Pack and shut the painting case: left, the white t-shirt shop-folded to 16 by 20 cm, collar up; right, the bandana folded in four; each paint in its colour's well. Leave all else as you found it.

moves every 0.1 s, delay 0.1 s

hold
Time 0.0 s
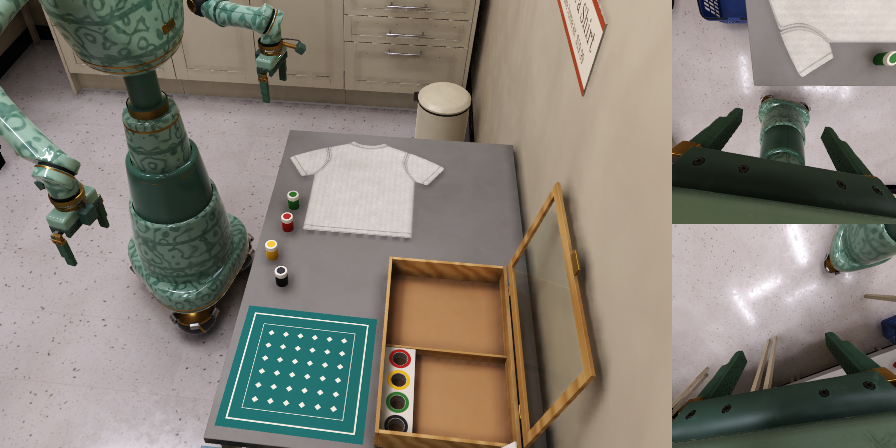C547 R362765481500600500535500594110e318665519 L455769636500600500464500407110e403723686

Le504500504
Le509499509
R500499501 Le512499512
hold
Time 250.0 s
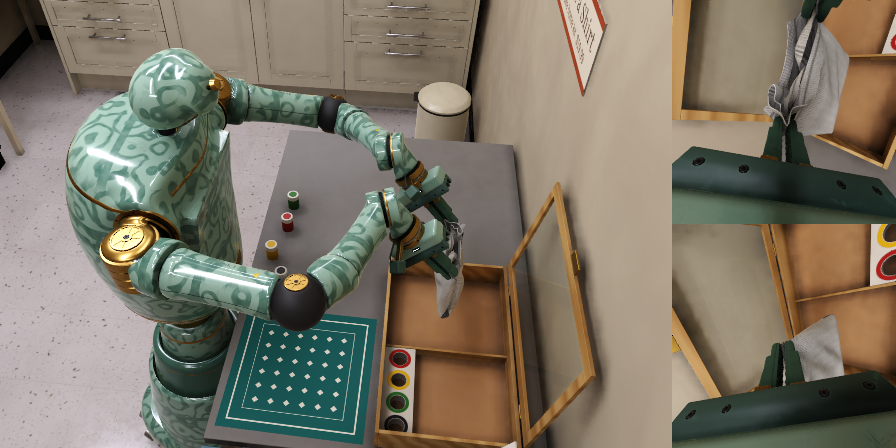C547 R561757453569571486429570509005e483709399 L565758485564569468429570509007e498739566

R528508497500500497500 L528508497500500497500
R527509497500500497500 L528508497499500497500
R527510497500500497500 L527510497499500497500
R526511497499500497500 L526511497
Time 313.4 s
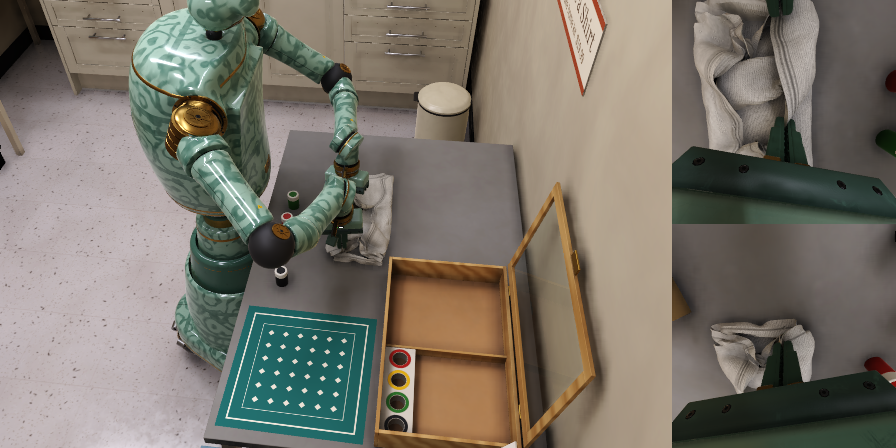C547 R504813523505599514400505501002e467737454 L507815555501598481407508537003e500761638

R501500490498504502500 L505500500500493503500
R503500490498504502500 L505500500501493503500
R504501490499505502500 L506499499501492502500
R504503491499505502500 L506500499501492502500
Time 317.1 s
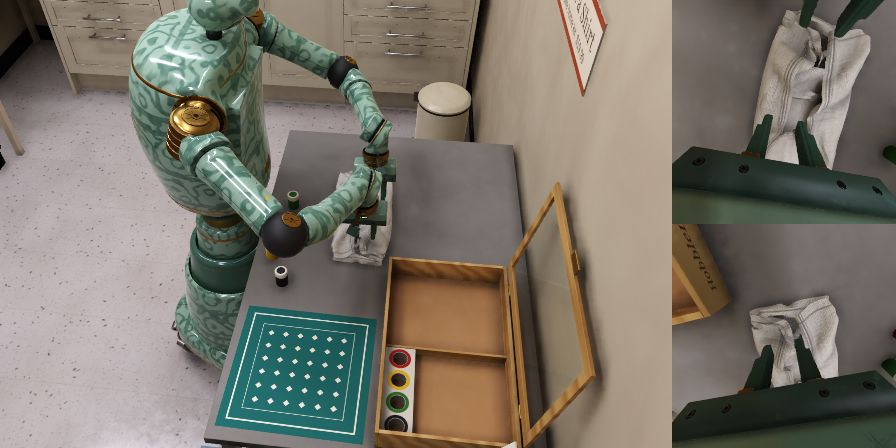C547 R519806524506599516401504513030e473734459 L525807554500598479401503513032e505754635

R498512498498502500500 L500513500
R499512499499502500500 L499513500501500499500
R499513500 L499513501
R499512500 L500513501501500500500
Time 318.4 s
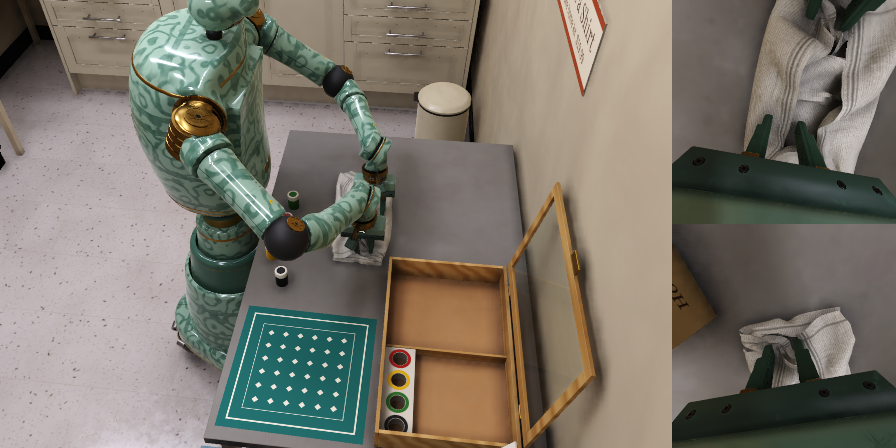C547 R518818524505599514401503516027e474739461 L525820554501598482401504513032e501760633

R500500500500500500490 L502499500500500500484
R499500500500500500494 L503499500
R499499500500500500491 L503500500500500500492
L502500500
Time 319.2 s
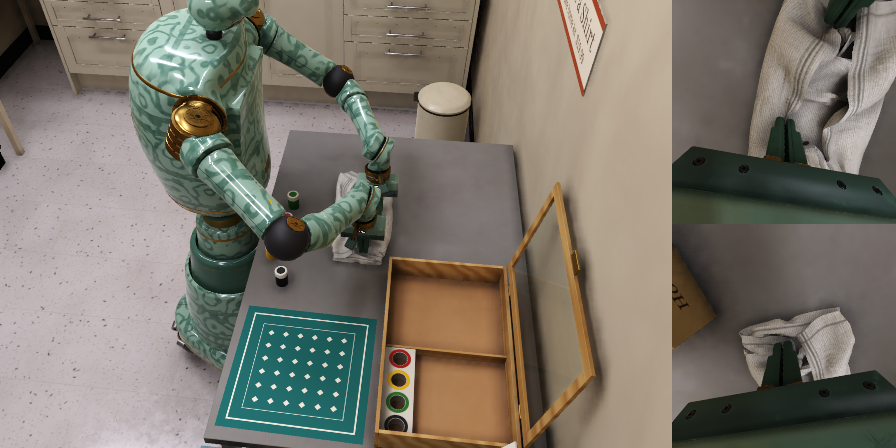C547 R518818524505599514401503516001e474739461 L527820554501598482401504513002e502759632

L500500500
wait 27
R500498499499500500500 L500498500
R500496498499500499500 L499497500
R501494497499499499500 L499495501500499499500
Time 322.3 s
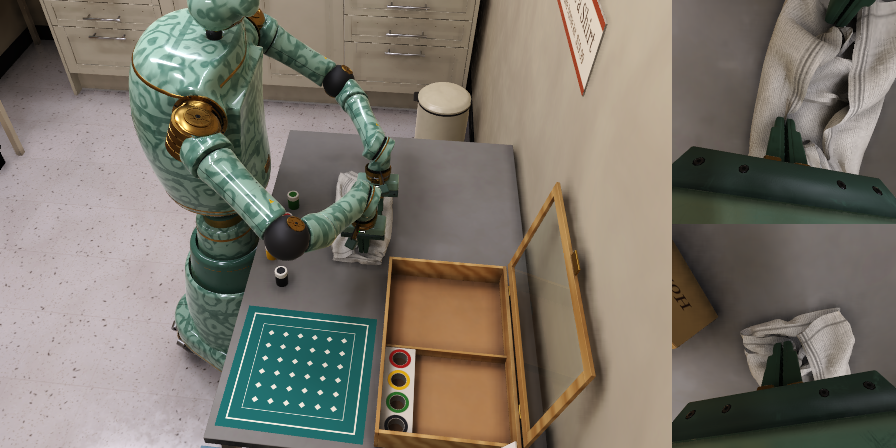C547 R518818523505599513401503516001e474739461 L527820554501598482401504513002e502759632

R501493495499499499500 L498493501500499498500
R501492494499499499500 L497492501
R500493493498499499500 L496494501499500499500
R500494493498499499500 L496495501499500499500
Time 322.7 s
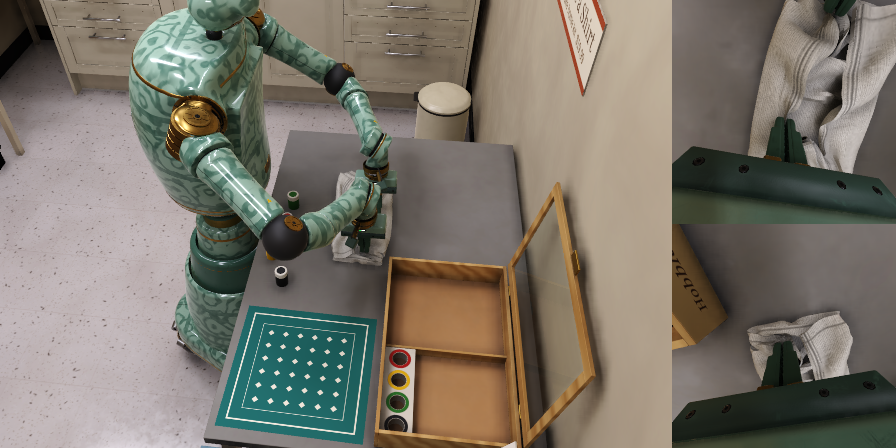C547 R519815521507599511401505514001e473737460 L527817554503598482401506512002e502758633

R499496493499499499500 L496497502500500499500
R499497493499499499500 L495498502
R499498493 L494498501
R498500492 L494499501
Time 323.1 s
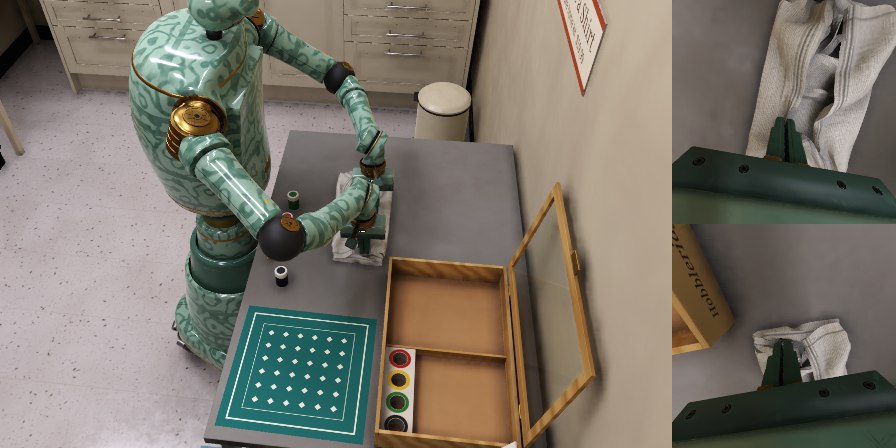C547 R519813518508599510401507513001e472736458 L525816555505598482401507512002e502758635

R496501492 L493499502
R496502493 L492499502
R496502494 L493499501
R496502495 L495499501
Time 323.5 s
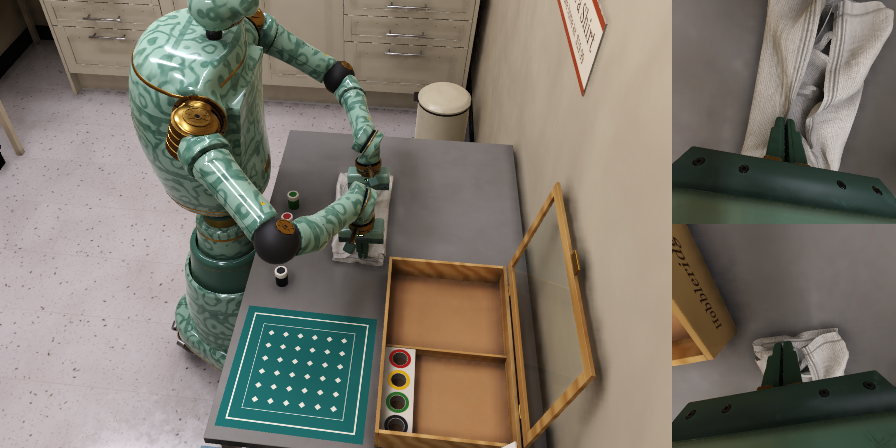C547 R518814514508599509401507513001e469735456 L522816556505598482401507512002e502759636

R497502496 L496500501
hold
hold
hold
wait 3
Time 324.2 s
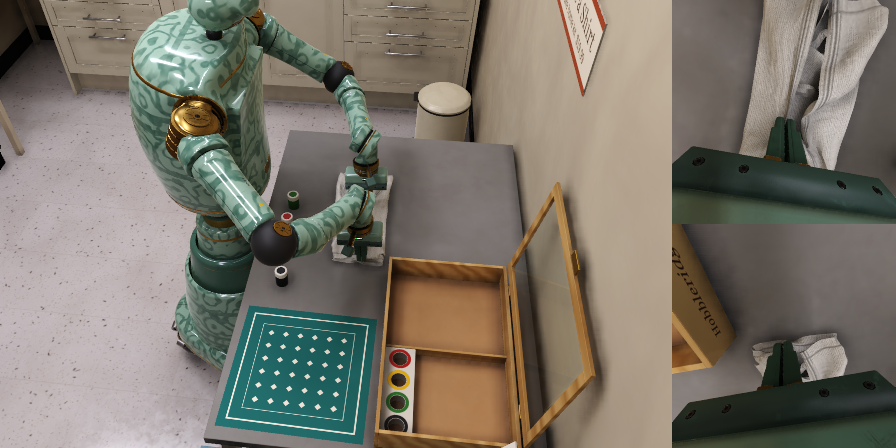C547 R517815513508599509401507513001e468736455 L521816556504598482401507512002e502759637

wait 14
R498504501 L498503500
R497508502499500499510 L496507501500500500510
R497507502499500499508 L495506501500500500508
R497503502500500500512 L495503501500500500503
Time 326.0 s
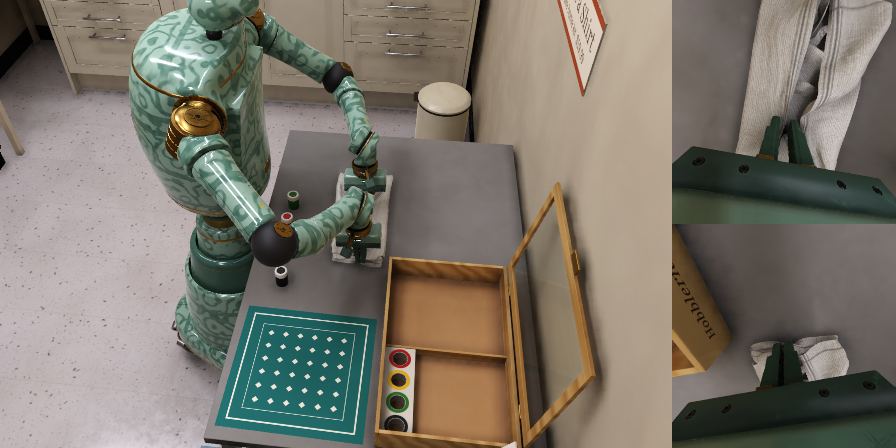C547 R516817514509599509401508513012e468737455 L520818556504598482401507512012e501760637

R495500502 L495500500
R494497502500500500507 L495496500500500500506
R493491501 L496491501
R493486501500500500504 L496486501500500500510
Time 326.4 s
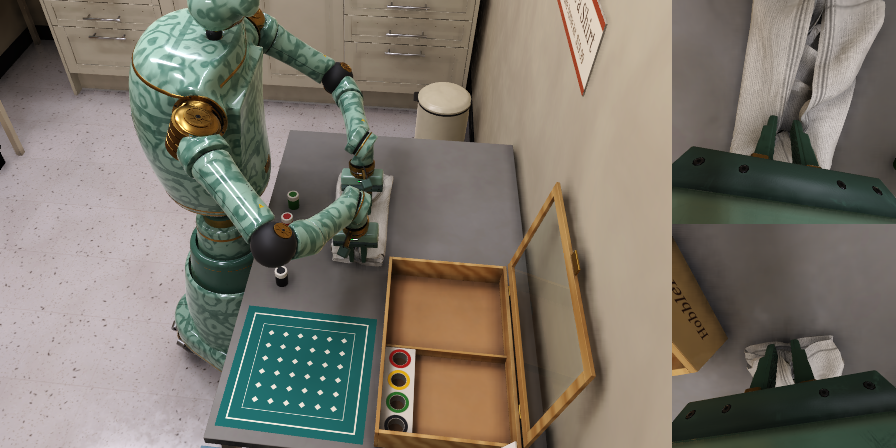C547 R514817514509599509401507513020e467737455 L518817556504598482401507512020e501760637

R494481501 L497481501
R494479502500499500500 L499479501500500500506
R494485502500492500500 L500486501
R494492502499485499500 L500494501499500501506
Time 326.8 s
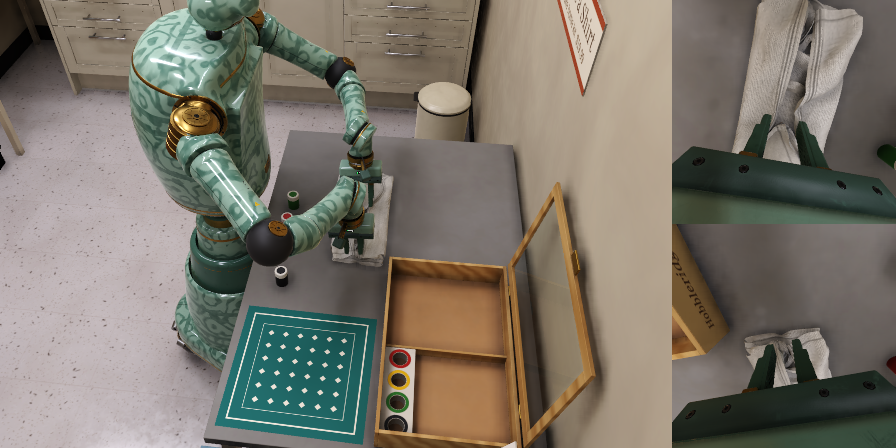C547 R511809515509599509401508511024e466733453 L517809556505598481401507512036e503757639

R494496502499482499500 L500498502
R495497502499482499503 L500498502499500501507
R495497502499482499500
R494496502499482499500 L499498501500500501506
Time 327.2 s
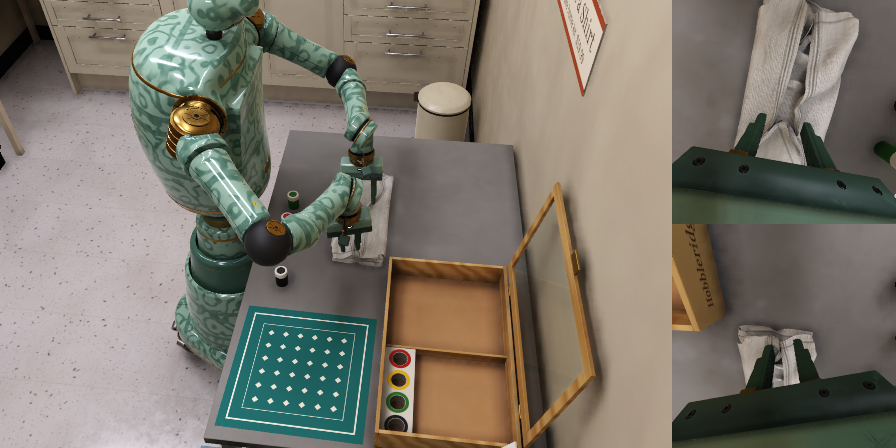C547 R509807516508599509402509484027e465732452 L517808557503598480401506512049e504756640

R494497502499482499500
R495498501499482499500 L500499502499500501506
R494498501499481499500 L500499502
R494498502499482499504 L500499502499500501506
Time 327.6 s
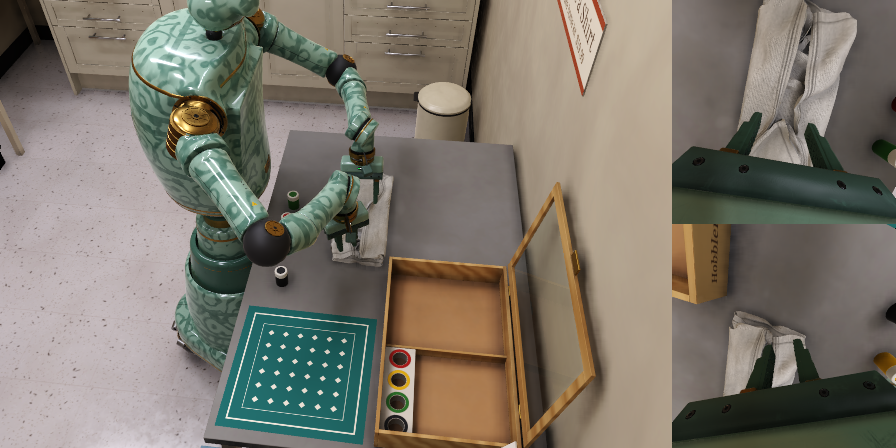C547 R507806516507599509410510457027e465732452 L517808558502598480401504512061e504756640

R495498502499482499500
R495499502499482499500 L500499501499500501506
R494499501499482498500e501497501 L500499501
R494500501499482498500 L500499502499500501506
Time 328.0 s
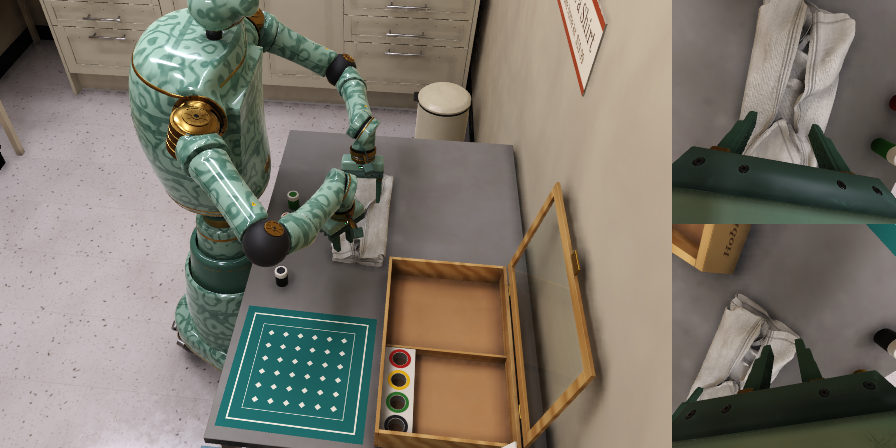C547 R505806517506599509426510434031e465732451 L517808558500598478401503512073e503756641

R495500501499482499500
R494501502499482499503 L500500501500500501506
R494500502499483499500 L500500501
R495500501499484499500 L500500502499501501504
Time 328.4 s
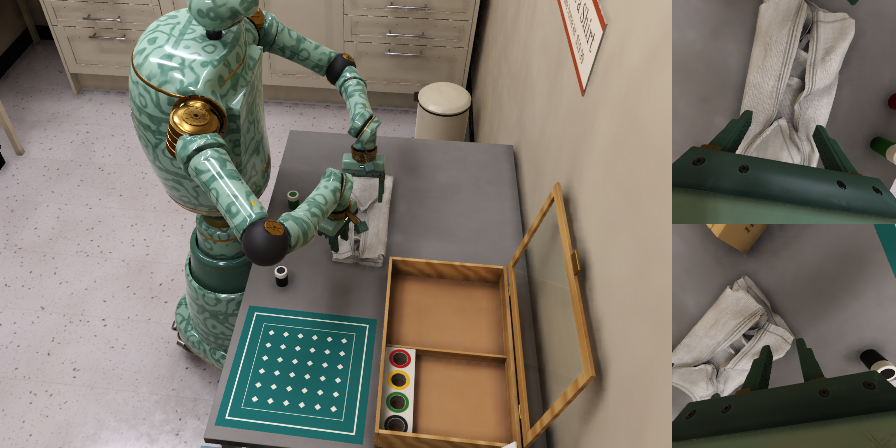C547 R502806518506599509447510416034e464731451 L517808559499598478401502512085e503756642

R496501501499485499500
R496501502499487499500 L500500501499500500504
R496501501499489499500 L500500501
R497501501499490499500 L500500501500500501500
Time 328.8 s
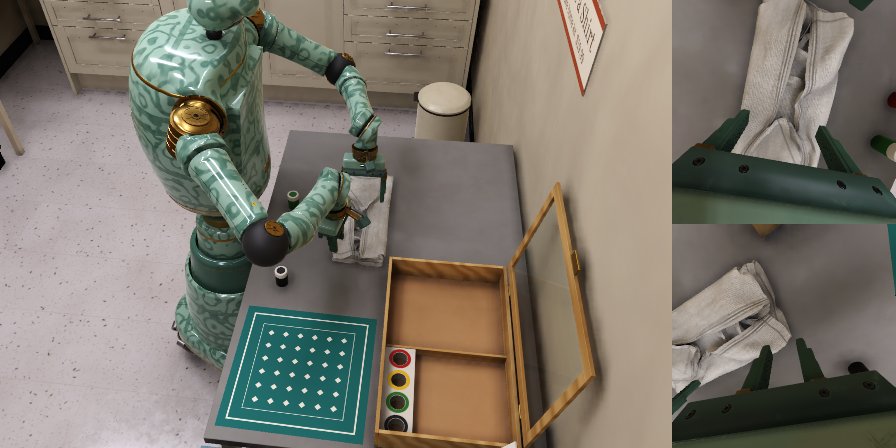C547 R501806518505600508466509406034e464732451 L517808559498597476401501513093e503756643

R497500501500491500500 L499500501
R497500501500492500503 L500500501500500500503
R498500500500494500500
R499500500500496500500
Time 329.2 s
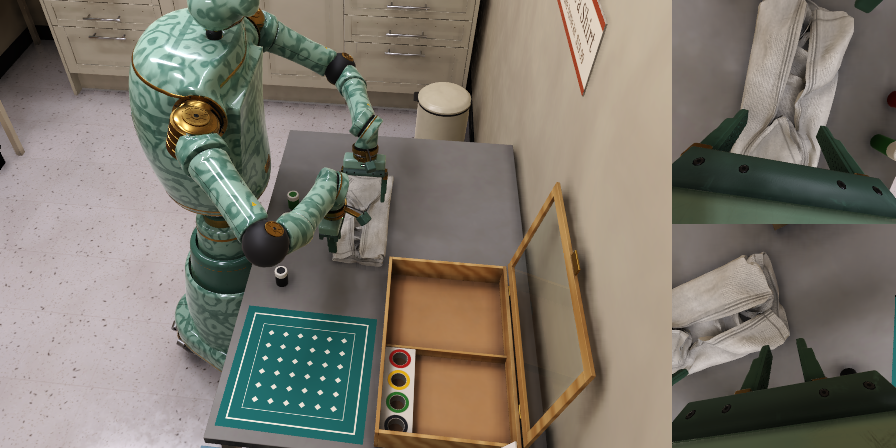C547 R499807518505600508479509403037e464732451 L518808560498597477401501513096e503756643

R499500500
hold
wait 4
R503499503500500499497 L499501501499500501500
R506500505501499499496 L499504501e496506502
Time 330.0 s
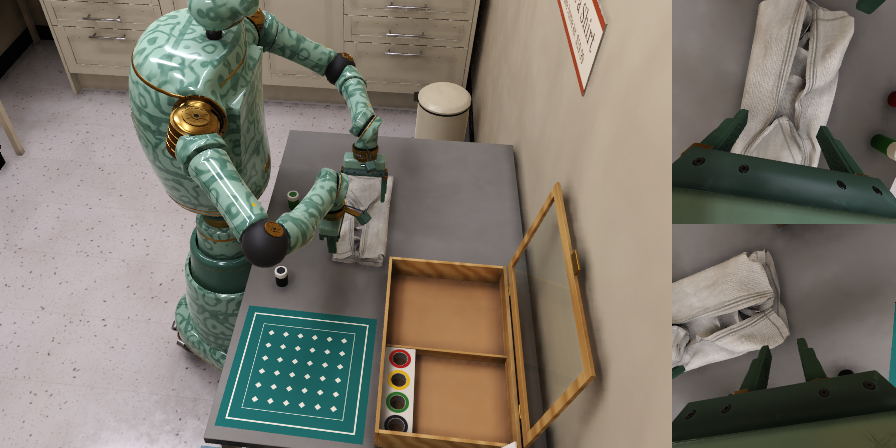C547 R499807518504600508481509402037e464732451 L518808560498597477401501513096e503756644

R510500507503498499500 L500507502
R513500509504498499500 L500509503499500500500
R514500511504498499500 L500510503
R514500511504498499496 L500510503499500500500
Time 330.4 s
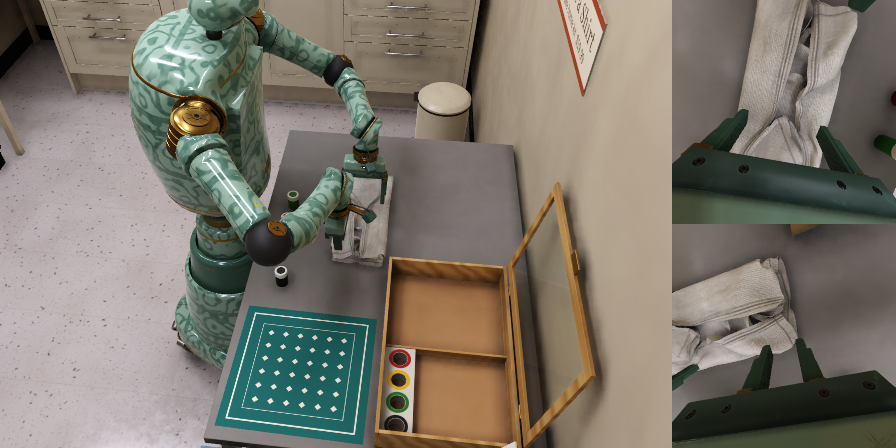C547 R503807521506599512483512402033e466733453 L517811560497597475401500513096e501759645

R515500511504498499500 L500509503499500500500
R515500510504498499500 L500509503499500500500
R514500510504498499500 L500510503499500500500
R514499510504499499497 L500510503499500500500
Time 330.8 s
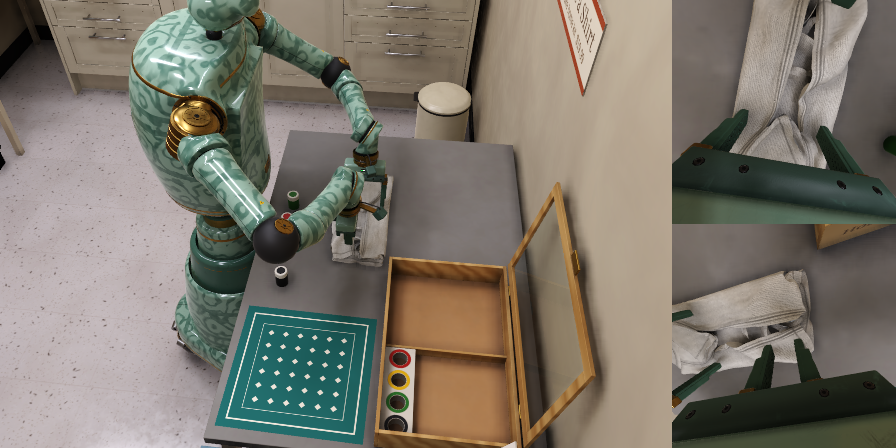C547 R510807526506598518487518403029e469735456 L518815562496596474401500513096e499761646

R511499508504499499500 L500508503499500500500
R507500506503499499500 L500505502
R504500503 L500502501
hold
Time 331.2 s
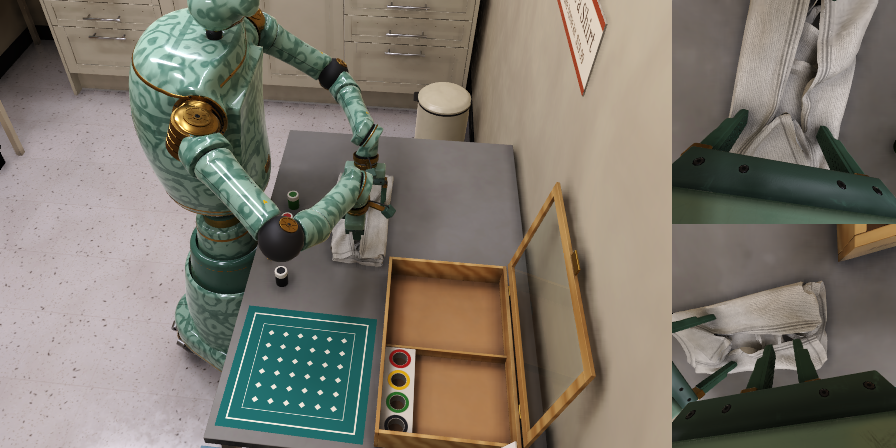C547 R515807529507597523489524403026e471736458 L518819563496596473401500513096e498763647

hold
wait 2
L499501500
L499502499
L500502499
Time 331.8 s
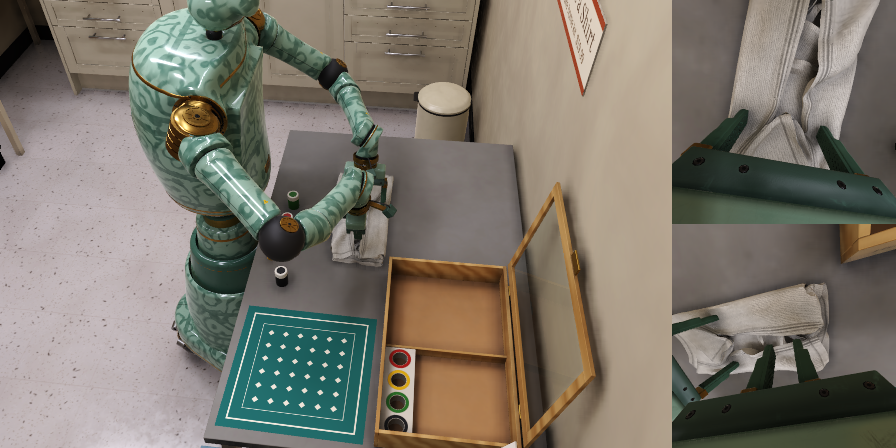C547 R515807530507597523489524404026e471736458 L518819563496596473401500513096e498763647

L500502499
L499502500
L499503500
L500503499
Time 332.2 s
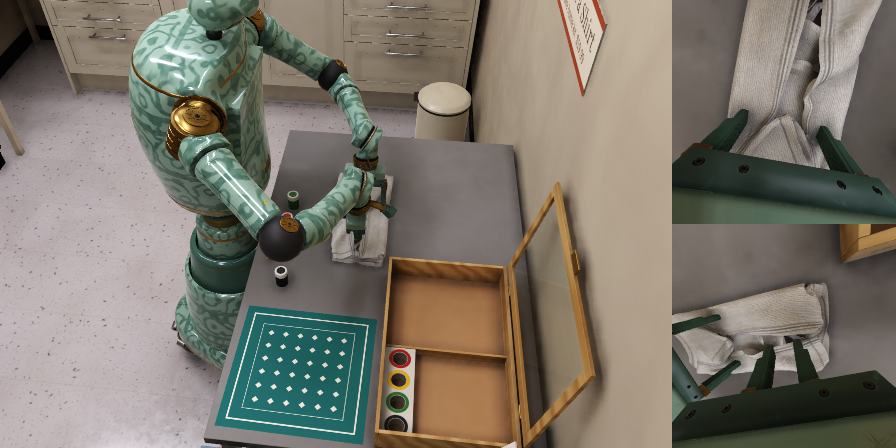C547 R515807530507597523489524404026e471736458 L518820562496596473401500513096e497764647

hold
hold
hold
R499502501500500500494 L499502500
R498504501500500501482
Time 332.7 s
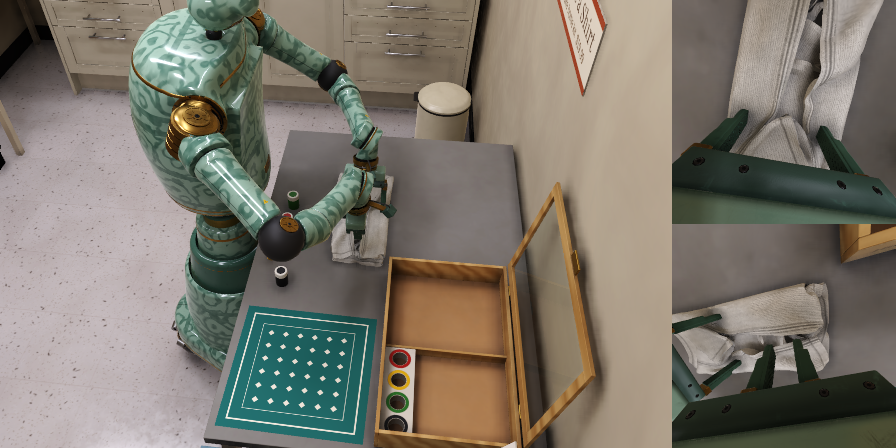C547 R515807530507597523489524404026e471736458 L518821562497596473401500513096e497764646

R497507502500500502500
R497509503501500503494
R497510502
R498510501500500501500
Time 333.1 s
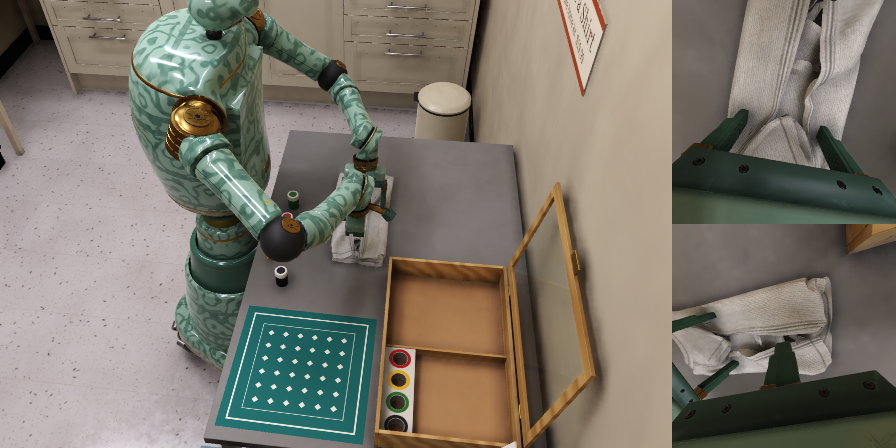C547 R514811531504597524488524404000e472738459 L518821562497596473401500513096e497764646

R499511500500500501500
R500511500
R499511501
R499511501
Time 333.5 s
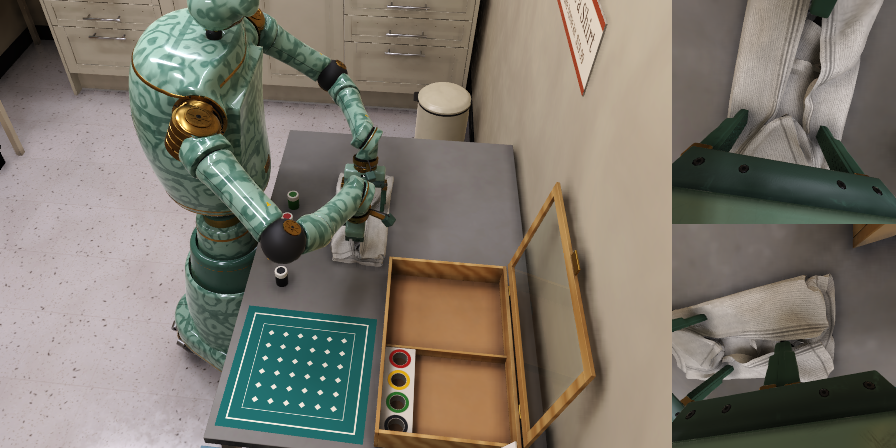C547 R514816531503597524488524404000e472740460 L518821562497596473401500513096e497764646

R500509500
R500506500
hold
hold
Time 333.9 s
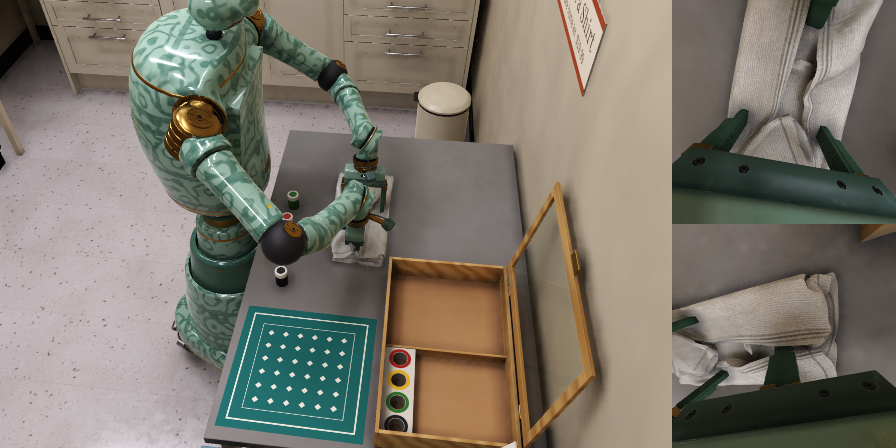C547 R513819531503597524488524404000e472743461 L518821562497596473401500513096e497764646

hold
hold
hold
R500501500
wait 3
R500500499
R499500497
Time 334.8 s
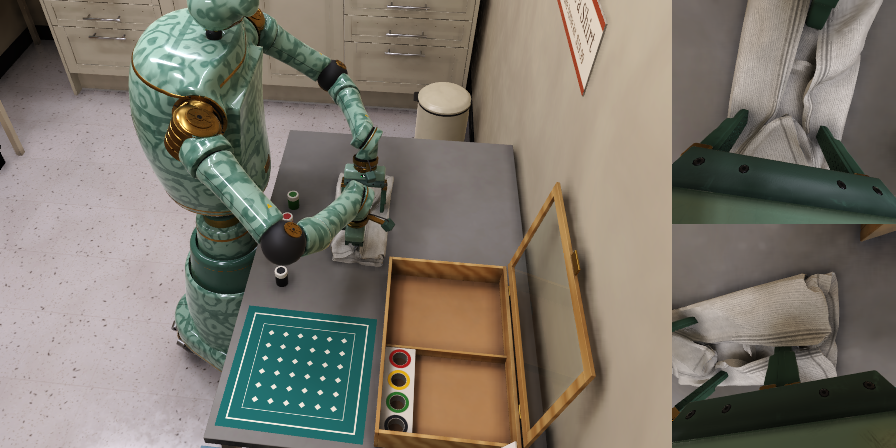C547 R513819531503597524488524404000e472743461 L518821562497596473401500513096e497764646

R499500494
R499501491
R499501489
R499501488
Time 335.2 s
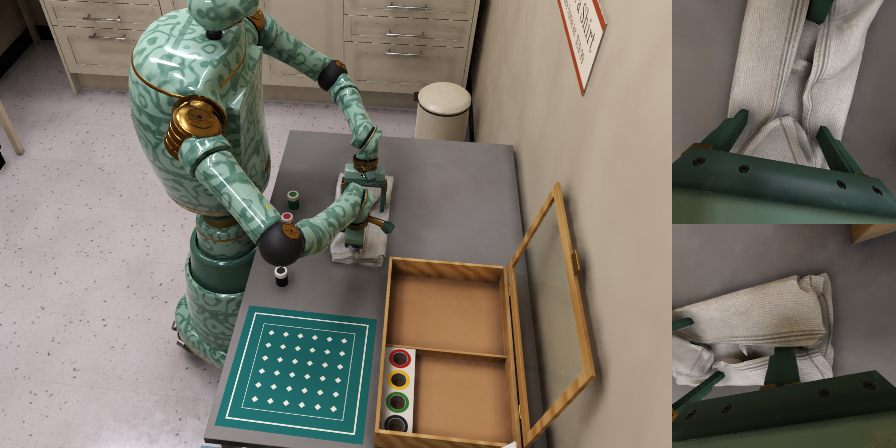C547 R513820529503597524488524404000e470742460 L518821562497596473401500513096e497764646

R499500488
R499500489
R499501489
R499501489
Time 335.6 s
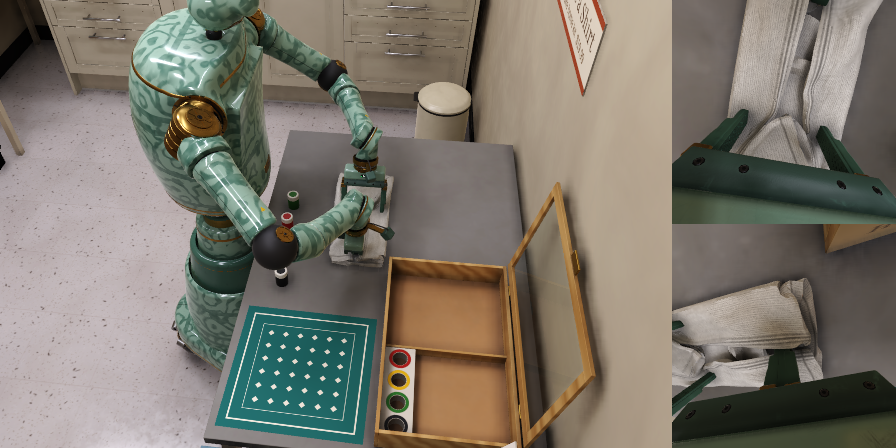C547 R513820524503597524488524404000e467742457 L518821562497596473401500513096e497764646

R499500488
R498500488
R498501488
R499501488
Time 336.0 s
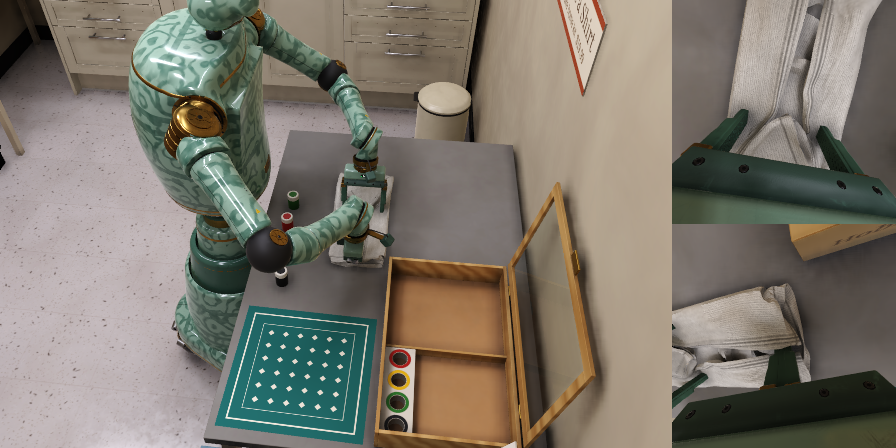C547 R512820519503597524488524404000e465741455 L518821562497596473401500513096e497764646

R499501490
R499501493
R499501495
hold
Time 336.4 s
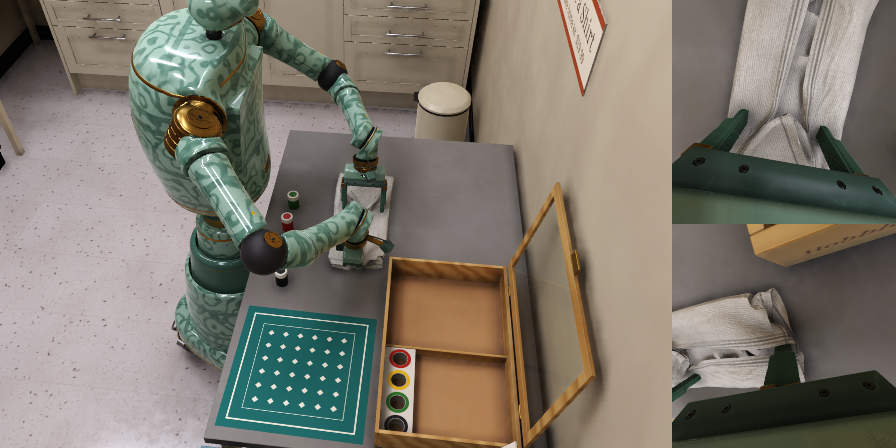C547 R512821514503597524488524404000e462740453 L518821562497596472401500513096e497764646

L500503500
hold
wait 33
R500497499
R500493499499500500500
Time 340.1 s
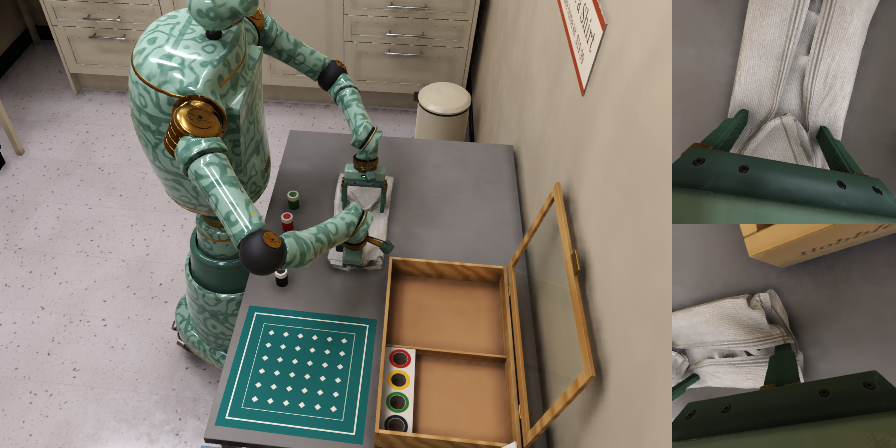C547 R512821514503597524488524404000e462740453 L518821562497596472401500513096e497764646

R501487499498500500500
R502484499497500500510
R504483499497499500509 L499502501
R507484499496499501517
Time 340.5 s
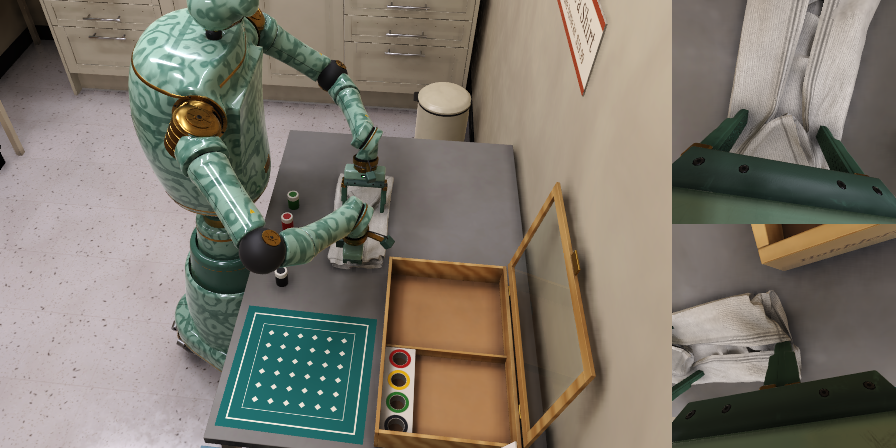C547 R512816513503598521488522403000e462738452 L518821562497596472401500513096e497764646

R512485499496499501500 L500503500
R516488499496499500515
R517493498495499500500
R518497498495499500506
